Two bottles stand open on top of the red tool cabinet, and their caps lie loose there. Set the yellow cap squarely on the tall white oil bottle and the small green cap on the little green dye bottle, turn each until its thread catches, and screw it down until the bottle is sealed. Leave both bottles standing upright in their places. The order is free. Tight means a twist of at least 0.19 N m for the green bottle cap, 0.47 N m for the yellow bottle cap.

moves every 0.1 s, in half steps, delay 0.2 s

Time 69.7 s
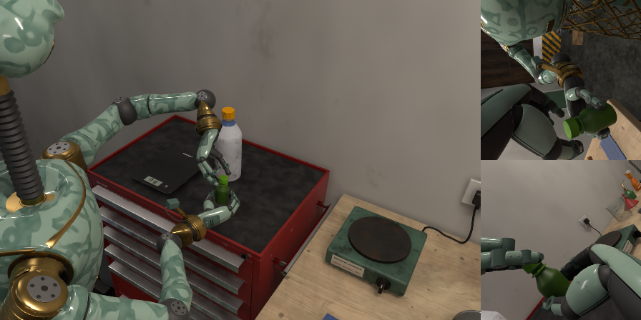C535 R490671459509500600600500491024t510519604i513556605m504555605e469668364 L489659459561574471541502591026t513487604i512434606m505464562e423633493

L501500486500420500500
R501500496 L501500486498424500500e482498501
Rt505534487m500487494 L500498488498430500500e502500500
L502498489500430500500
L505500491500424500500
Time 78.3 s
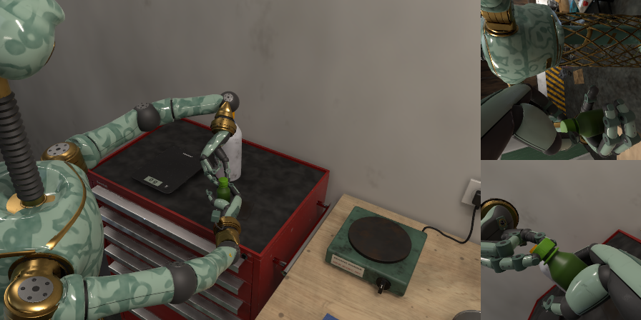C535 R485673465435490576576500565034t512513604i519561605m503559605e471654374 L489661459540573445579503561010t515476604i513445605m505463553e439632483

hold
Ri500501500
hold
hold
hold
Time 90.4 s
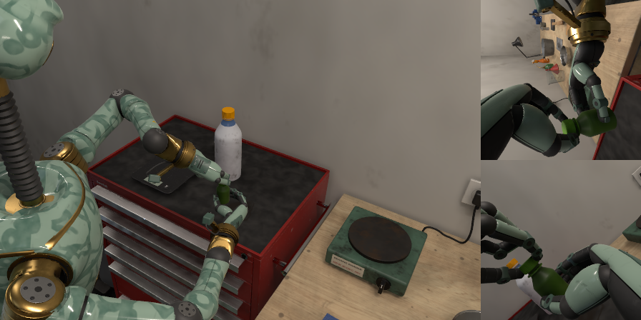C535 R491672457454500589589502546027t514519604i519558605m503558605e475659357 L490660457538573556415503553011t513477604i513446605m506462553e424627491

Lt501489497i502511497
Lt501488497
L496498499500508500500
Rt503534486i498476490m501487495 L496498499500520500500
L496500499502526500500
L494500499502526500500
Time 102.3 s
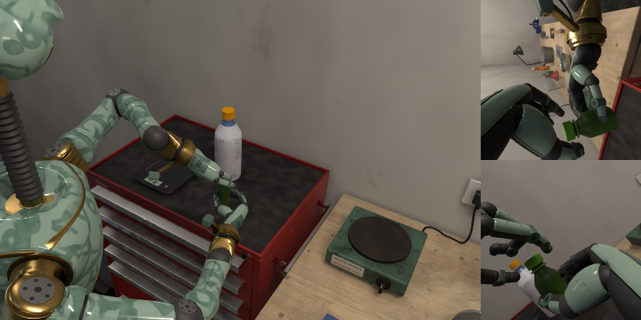C535 R491672457454499589589497546026t516519604i516558605m504556605e475659358 L490660457542574553419503559029t512489604i513432606m505463562e421627492

R497496496511500484500
R497496496508500488500
R497496494505502493500
R497498494503502495500
hold
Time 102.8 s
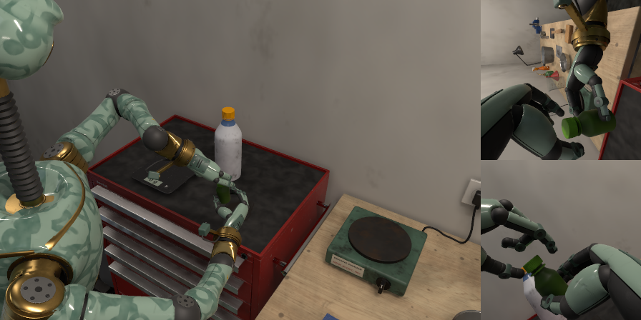C535 R491671457453497588586476545026t513519604i516558605m504557605e474660361 L490660457542574553419503559029t512489604i513432606m505463562e421627492

hold
L493498493t500495500i500504499
R495498497 L488498492
L491500494t500495500i500505500
L495500495t500496500i500504500
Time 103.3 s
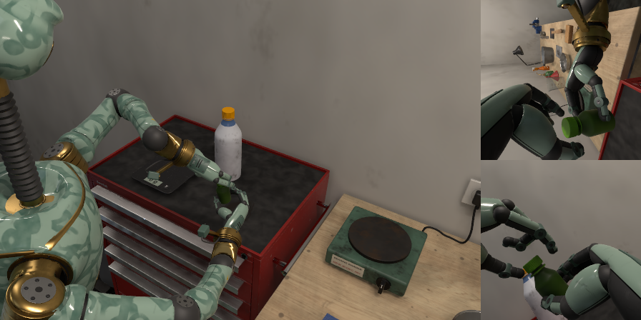C535 R491671457454497589586473544026t513519604i516558605m504558605e474660361 L489660457542574553419503559028t512488604i513433606m505463562e421627492

Rt501534486 Lt500496500i500504500
Lt500496500i500505500
Lt500496500i500505500
Lt500496500i500505500
Lt500496500i500505500
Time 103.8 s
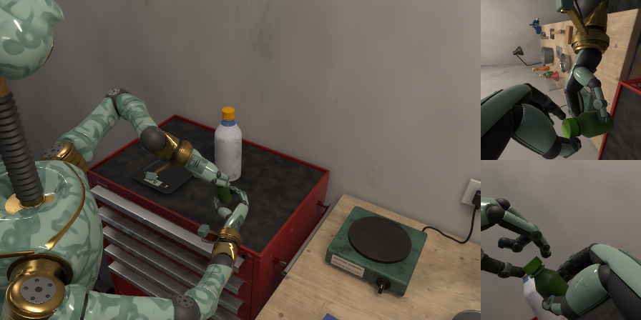C535 R491671457454497589586473544026t510519604i516558605m504558605e474660362 L489660456542574553419503559017t513482604i513440605m505463562e421627492

Rt507533486m500487495 Lt500496500i500505500
Lt500501500i500505500
Lt500498499i500502499
Lt501492498i501507498m500500499
Lt501485496i502511496m500500497
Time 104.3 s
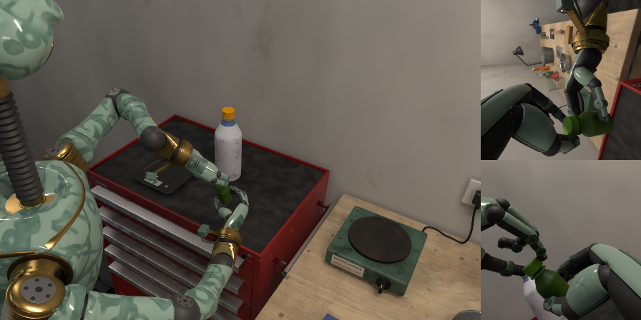C535 R491671457454497589586473544027t510519604i516558605m504559605e474660361 L489660456542574553419503559012t513479605i513446606m505463562e421627492

Lt501484496i502514496
Li502514495m500500497
Lm500500497
Lt502489497i502512496
Rt508534486 Lt501494499i501506499m500500499
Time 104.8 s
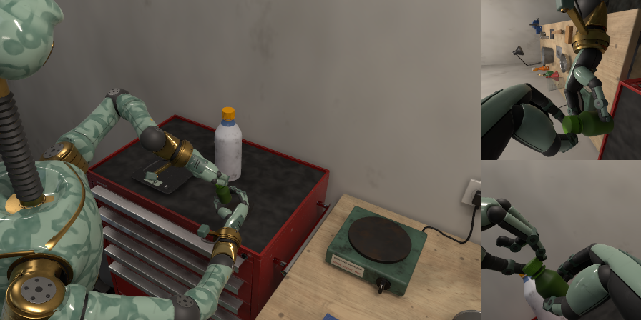C535 R491671457454497589586473544027t510519604i517558605m504558605e474660361 L489660457542574553419503559008t512476604i513447605m505463560e421627492

Lt500499500i500499500m500500502
Lt500501500i500499500m500500502
Lt500502500i500498500
Lt500503500i500497500
Lt501508500i500491500m500500501
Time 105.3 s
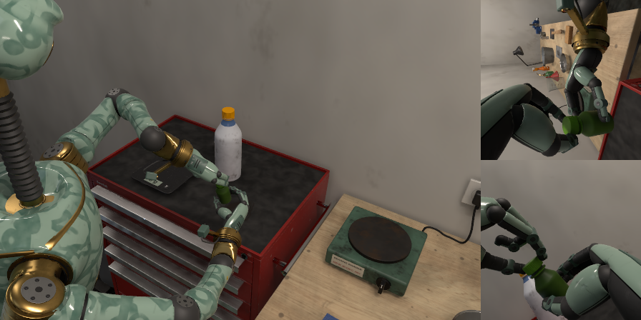C535 R491671457454497589586473544027t511519604i517558605m504558605e474661361 L489660457542574553419503559010t511477604i513446606m505463559e421627492

Lt501509500i500491500m500500502
Rm500489497 Lt501506500
Lt501502500m500500502
hold
R495498495498500502500
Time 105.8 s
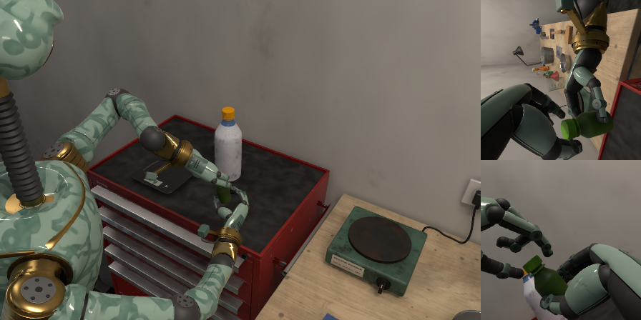C535 R491671457454497589586473544026t514519604i516558605m504557605e474660362 L489660456542574553419503559023t512485604i513437606m505463561e421627492

R495498495496500503500
R497498494495500505500
R495500495492500510500
R493498495490500512500t502535486m501490496
R493498495488500514500
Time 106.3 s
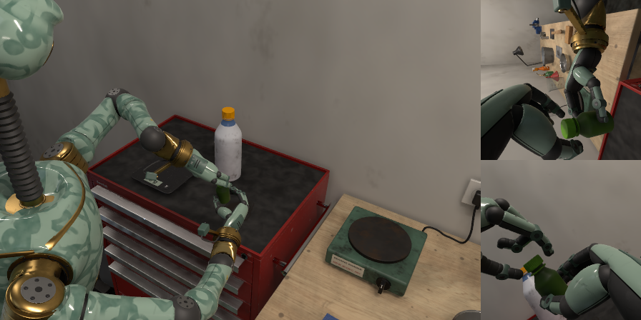C535 R491671457454498589586477545026t514519604i516558605m503557605e475660361 L489660456542574553419503559025t513486604i513435606m505463562e421627492

R493498493488500514500e503496491
R493498493488500512500e503498493
R495500495490500510500e504494499
R493498495493500507500
R493496495497500505500
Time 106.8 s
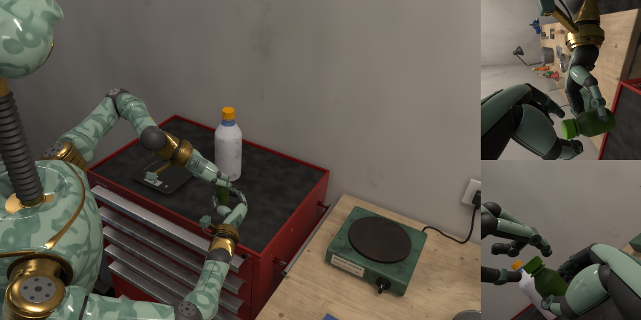C535 R491671457454501589588491546027t513519604i516558605m504557605e475659357 L489660456542574553419503559025t513486604i513435606m505463562e421627493

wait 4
R493498497
hold
hold
hold
L497494496494490501500
Rt504534486m499489495 L500488498484478501500
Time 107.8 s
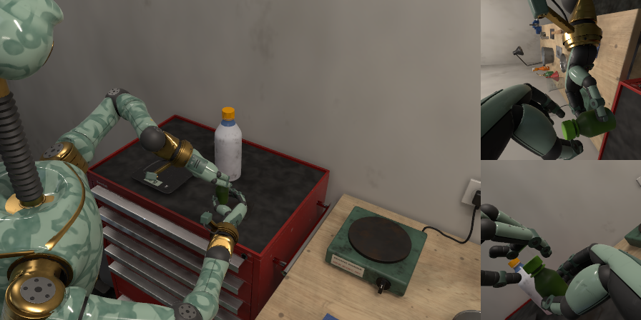C535 R490671457453503588588498547027t512519604i516558605m504557605e476659356 L489660456542574553419503559025t513486604i513435606m505463562e421627492

L504486499474466501500
L504488499468456502500
L502488500466452504500
L502488500464452504500
L502490500464452502500
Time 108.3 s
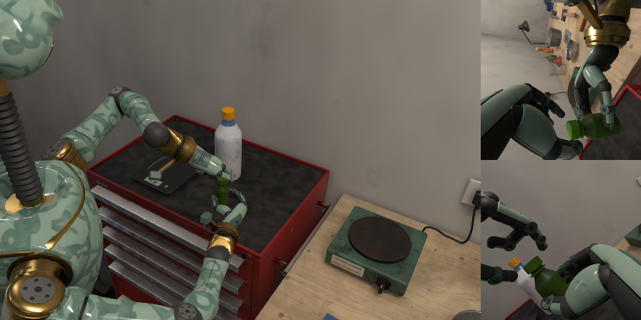C535 R490671457453503588588498547026t513519604i516558605m503557605e476659356 L489658457528583548407510537025t513486604i513435606m505463562e425625491

L500490502464450502500
R493498497 L500490502464450502500
L500490502466452502500e517500491
L500492500468456504500e515504493
L500492500472462503500e511500494
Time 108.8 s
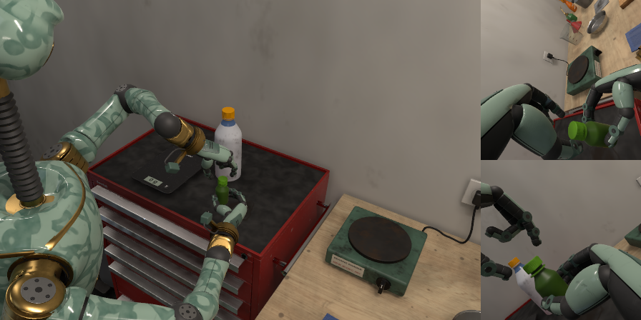C535 R490671457453503588588498547026t513519604i516558605m503557605e476659356 L489656457508596527401511492025t513486604i513435606m505463562e429621488

L500492500480472502500e508500497
L498494498486480500500e508502497
hold
hold
L498498498500500500500
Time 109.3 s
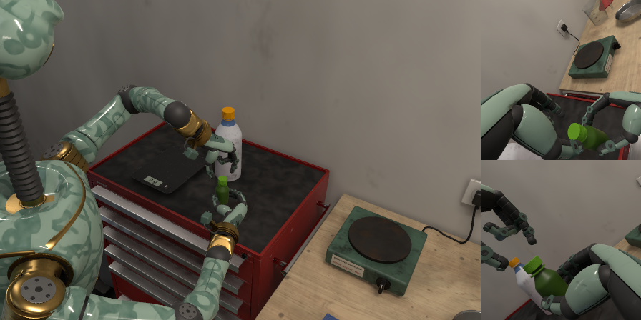C535 R491671457453503588588498547026t513519604i516558605m503557605e476659356 L490654457500600501411500455025t513486604i513435606m505463562e431621487

hold
hold
L497500496
Lt500502501i500497501m500500504
Lt500510501i502489501m499499518
Lt500518500i504483500m498481535
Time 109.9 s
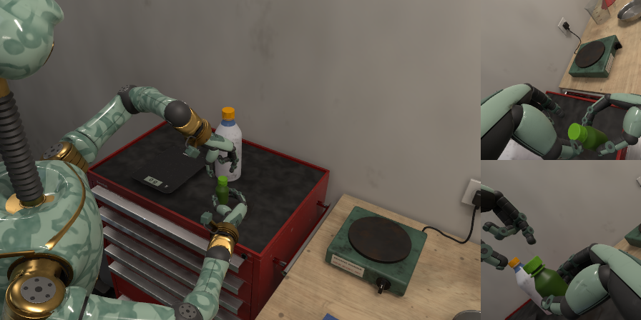C535 R490671457453503588588498547026t513519604i516558605m503557605e476659356 L490653457500600500411500454025t513486604i513435606m505463562e431621487

Rt503534486 Lt500520499i505481498m498454537
Lt500515497i503487497m499455523
Lt500508498m500466507
Lm500484500
hold
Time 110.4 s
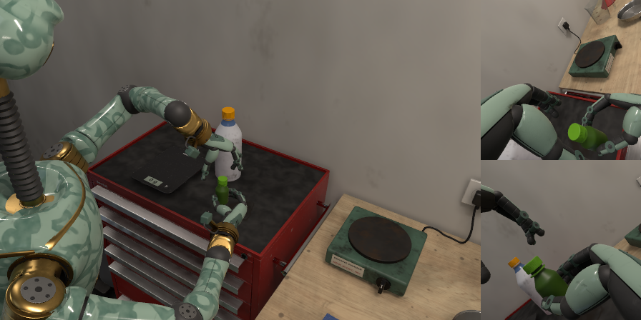C535 R490671457453503588588498547026t512519604i516558605m503557605e476659356 L490653457500600500411500454075t513507604i517413605m503427605e431621487

hold
hold
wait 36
Rt502534486m501490496
hold
hold
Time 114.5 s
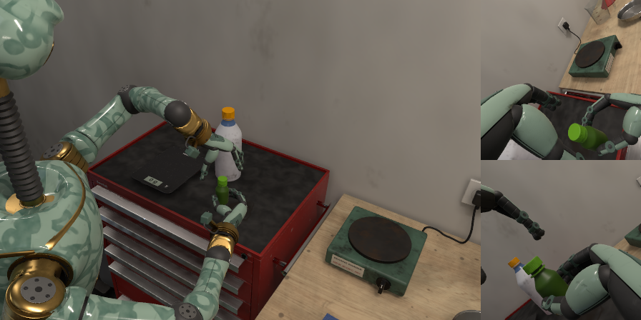C535 R490671457453503588588498547026t512519604i516558605m503557605e476659356 L490653457500600500411500454081t512510603i517413605m503411605e431621487

hold
hold
Rt507533487m500488496
hold
hold
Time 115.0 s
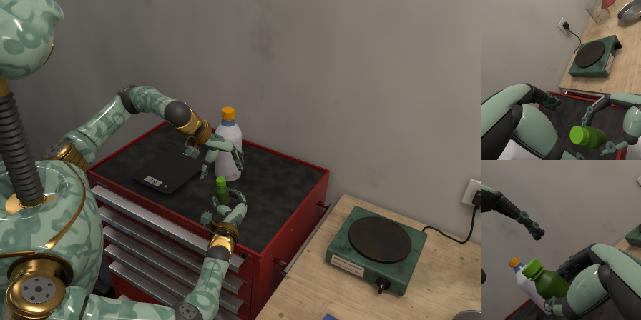C535 R490671457453503588588498547027t508519604i516558605m503559605e476659356 L490653457500600500411500454081t512510603i517413605m503411605e431621487

hold
hold
hold
Rt507534486
hold
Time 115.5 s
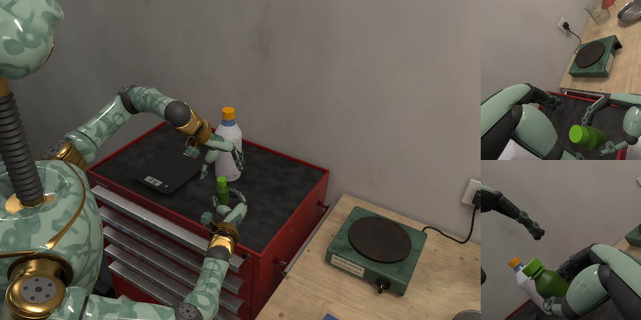C535 R490671457453503588588498547027t510519604i516558605m503558605e476659356 L490653457500600500411500454081t513510603i517413605m503411605e431621487

hold
hold
hold
hold
hold
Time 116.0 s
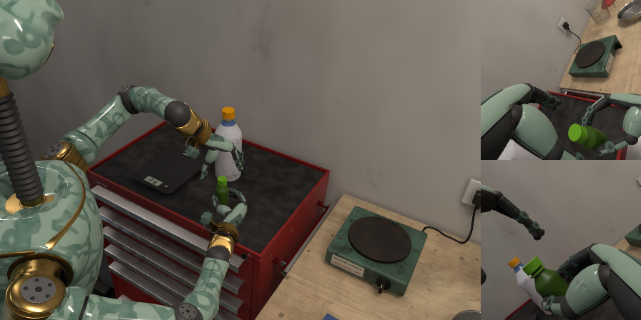C535 R490671457453503588588498547027t512519604i516558605m503558605e476659356 L490653457500600500411500454081t512510603i517413605m503411605e431621487

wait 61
Rt506534486i501476490m500490496
hold
Ri499478491
Ri495482493m500489496
hold
hold
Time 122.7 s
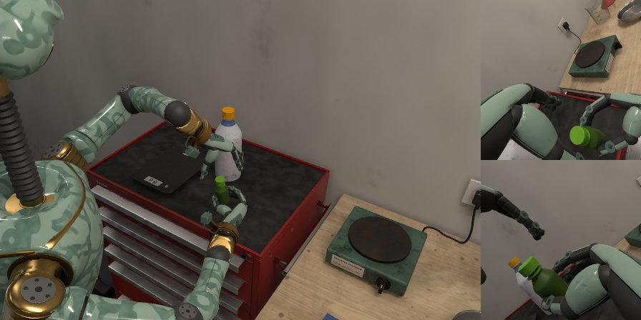C535 R490671457453503588588498547026t512518604i524556605m503559605e476659356 L490653457500600500411500454081t513510603i517413605m503411605e431621487

Rt506534486i495480492
hold
hold
Ri498477491m501490497
hold
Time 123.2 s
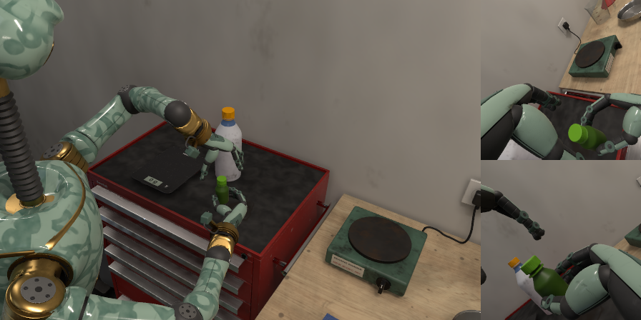C535 R490671457453503588588498547027t513519604i520558605m502558605e476659356 L490653457500600500411500454081t513510603i517413605m503411605e431621487

hold
hold
hold
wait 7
Rt502534486
hold
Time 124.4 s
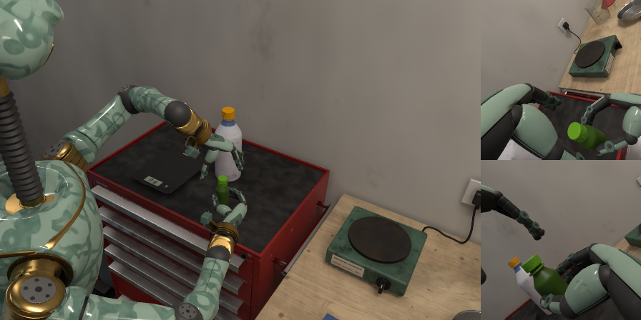C535 R490671457453503588588498547027t514519604i519558605m502558605e476659356 L490653457500600500411500454081t512510603i517413605m503411605e431621487

hold
hold
hold
hold
hold
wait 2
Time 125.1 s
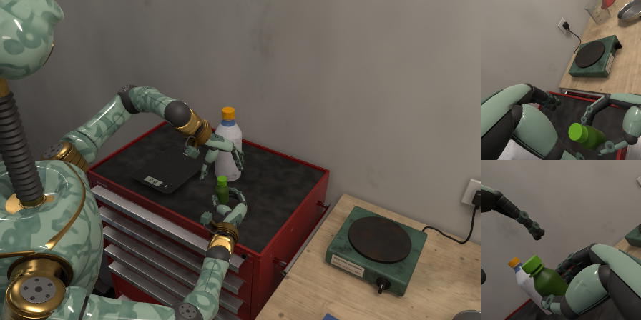C535 R490671457453503588588498547027t513519604i519558605m502558605e476659356 L490653457500600500411500454081t513510603i517413605m503411605e431621487

hold
Rm501489496
hold
hold
hold
hold
hold
hold
hold
hold
hold
hold
hold
hold
hold
hold
hold
hold
hold
Ri498476491m502488496
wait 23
Rt503533487m501488495
hold
hold
hold
hold
hold
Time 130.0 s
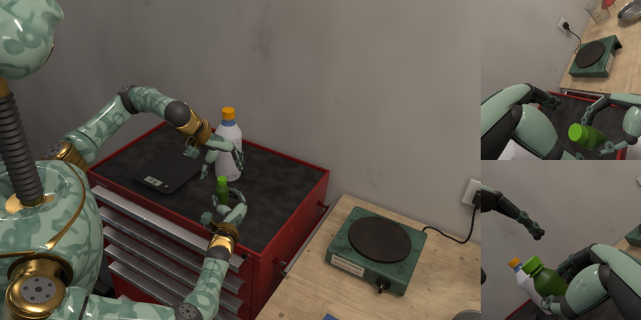C535 R490671457453503588588498547027t513519604i518558605m502558605e476659356 L490653457500600500411500454081t513510603i517413605m503411605e431621487

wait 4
L497500496t500499501i500501500
L497506496t500490502i500505501m500505500
L498512498t500490501i500504500
L498516498
L497516496t500496500i501498499m500505500
L497516496t500495500i501497498
L497516496t500494500i501494498m500505500
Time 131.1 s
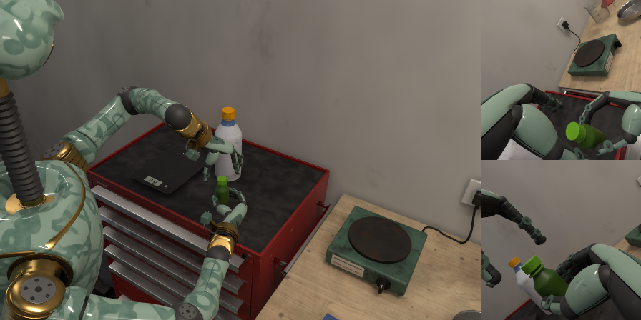C535 R490671457453503588588498547027t513519604i518558605m502558605e476659356 L490656458499600500411500454070t513501604i517420607m503415605e431622487

L497512496t500495500i500492498m500505500
L497506496t500495500m500505500
L497502496t500495500m500505500
Lm500505500
Lt500496500m500505500
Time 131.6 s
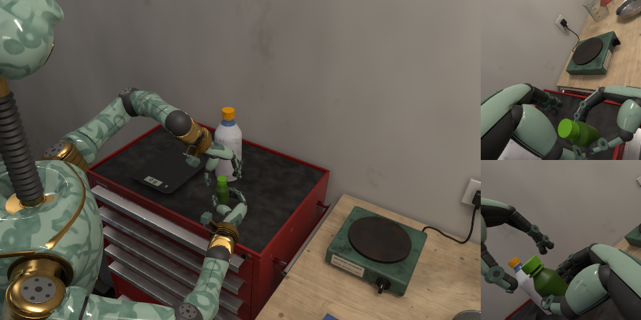C535 R490671457453503588588498547027t513519604i518558605m502558605e476659356 L490659458500600500411500454063t513494604i518415606m503423605e431624487

Lt500496500m500505500
Lt500496500m500505500
Lm500505500
Lt500497500m500505500
Lm500505500
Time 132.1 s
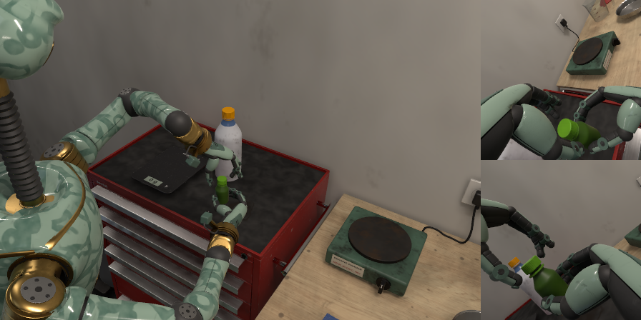C535 R490671457453503588588498547027t513519604i518558605m502558605e476659356 L490659458500600500411500454054t513488604i518413605m503430605e431624487

Lt500497500m500505500
Lm500505500
Lt500497500m500505500
Lm500505500
Lt500497500m500505500
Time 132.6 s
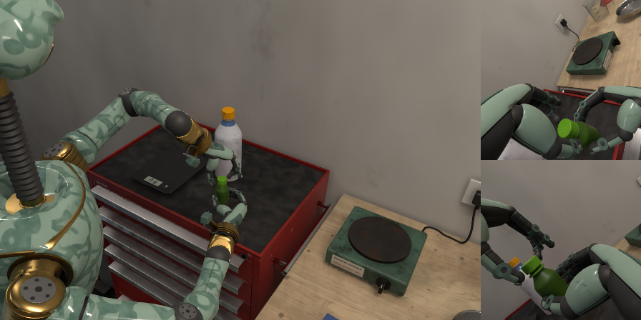C535 R490671457453503588588498547027t513519604i518558605m502558605e476659356 L490659458500600500411500454047t513485604i518413605m503437605e431624487

Lm500505500
Lt500497500m500506500
Lt500497500m500506500
Lt500497500m500504500
Lt500497500m500500499
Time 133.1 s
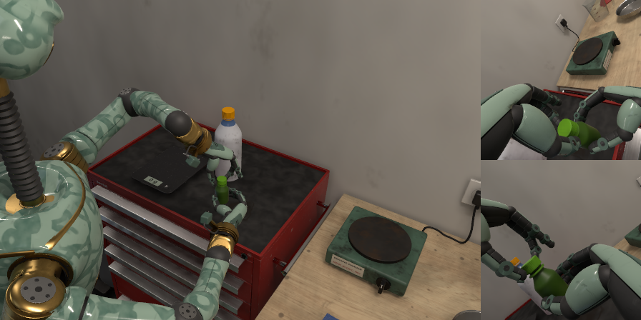C535 R490671457453503588588498547027t513519604i518558605m502558605e476659356 L490659458500600500411500454040t513481604i518413605m504445606e431624487

Lt500496499i500503501m500503498
Lt501487496i500510502m500507497
Lt498506500i500499499m500494500
Lt497513500i501503500m500489500
Lt496520500i500511501m501490499
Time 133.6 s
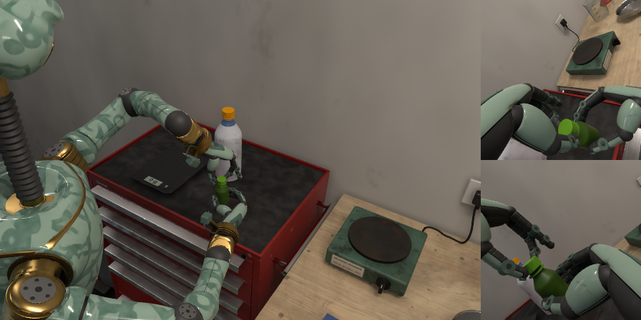C535 R490671457453503588588498547027t512518604i518557605m502558605e476659356 L490659458500600500411500454032t513477604i518417606m503448605e431624487

Lt498508500i500515502m501491500
Lt500497500i500512500m500498500
Lt501492500i500507499m500501500
Lt501493500i500505499
Li500505499
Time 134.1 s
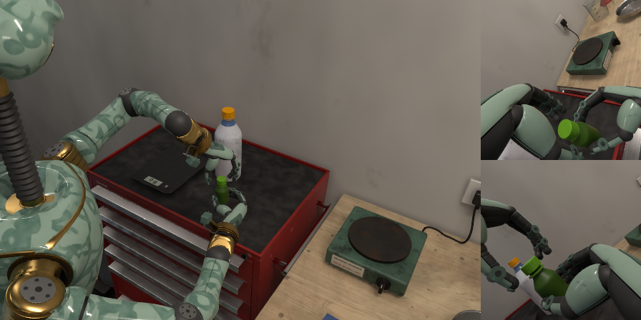C535 R490671457453503588588498547027t512518604i518557605m502558605e476659356 L490659458500600500411500454047t510492604i518429607m504436605e431624487

hold
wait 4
L498500498
hold
hold
hold
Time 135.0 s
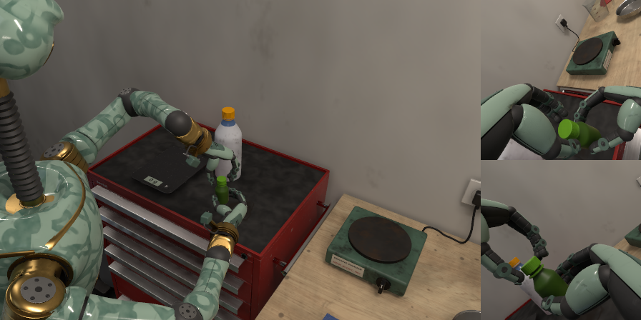C535 R490671457453503588588498547027t512518604i518557605m502558605e476659356 L490659458500600500411500454034t511484604i518438606m504437605e431624487

L497498494t502496500i500506500m500504500
Rt505534486
L497500494t501496500i500506499m500504500
Lt500496500i500506499m500504500
Lt500496500i500505500m500504500
Lt500496500i500502500m500504500
Lt500496500i500498500m500504500
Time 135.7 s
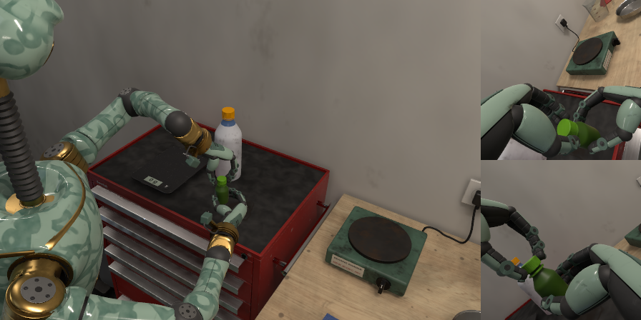C535 R490671457453503588588498547027t513518604i518557605m502557605e476659356 L490659457500600500411500454023t512479604i518445605m504442605e431624487

Lt501500500i500501500m499500500
Lt501487496i499511497m500504498
Lt502476491i499518494m500508497
Lt502478492i499515495
Lt503476491i499515494m500509497
L495498497
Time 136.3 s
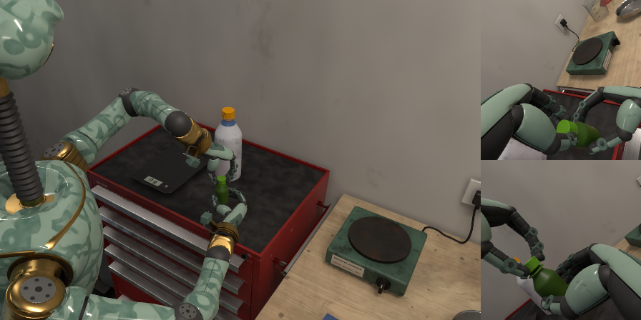C535 R490671457453503588588498547027t513518604i518557605m502557605e476659356 L490659457500600500411500454016t512475604i518448605m503445605e431624487

Lm501509496
hold
hold
hold
L497500496500504500500
